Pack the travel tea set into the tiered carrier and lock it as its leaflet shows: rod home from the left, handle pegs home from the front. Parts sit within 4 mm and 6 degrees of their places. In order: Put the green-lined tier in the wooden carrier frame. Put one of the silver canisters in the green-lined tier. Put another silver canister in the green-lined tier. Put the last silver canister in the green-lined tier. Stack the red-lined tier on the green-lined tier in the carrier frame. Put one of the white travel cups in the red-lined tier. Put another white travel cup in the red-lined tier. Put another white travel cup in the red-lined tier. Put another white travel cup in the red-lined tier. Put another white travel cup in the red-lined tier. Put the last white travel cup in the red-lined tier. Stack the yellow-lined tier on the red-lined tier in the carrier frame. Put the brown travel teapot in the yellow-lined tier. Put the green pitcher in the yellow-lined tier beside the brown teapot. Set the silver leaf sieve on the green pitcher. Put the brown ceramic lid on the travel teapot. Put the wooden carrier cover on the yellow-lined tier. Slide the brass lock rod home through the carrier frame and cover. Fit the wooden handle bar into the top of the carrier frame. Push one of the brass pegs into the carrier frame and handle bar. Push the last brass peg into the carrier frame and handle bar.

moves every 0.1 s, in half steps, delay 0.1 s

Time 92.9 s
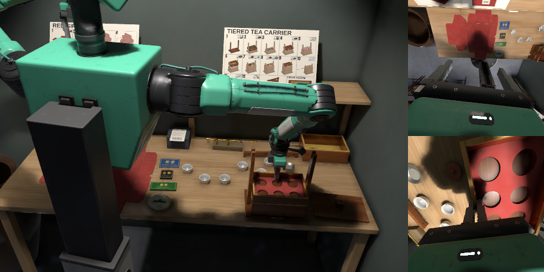C534 R578748545502600501491501400007e582623484 L383607577501600500597500477110e294577558

R496506503496498500500
hold
R498500499500500500500
hold
hold
hold
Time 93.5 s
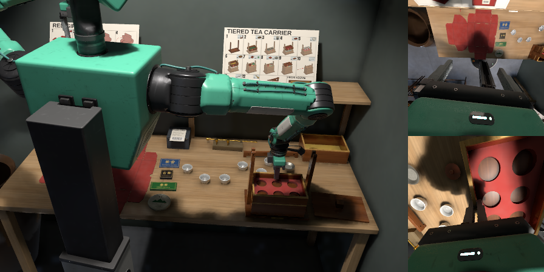C534 R578749545503600499492499400007e581624486 L383607577501600500597500477110e294577558

hold
hold
R498496499
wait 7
R496498498500500500519
hold
hold
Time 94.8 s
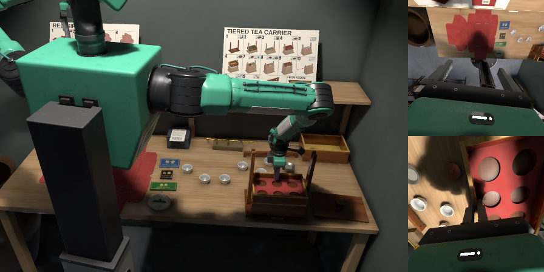C534 R578749545503600499491499400026e581624486 L383607577501600500597500477110e294577558

R499498497
R499492497
R501468498
R501446507501496498540
R502444535503484490540
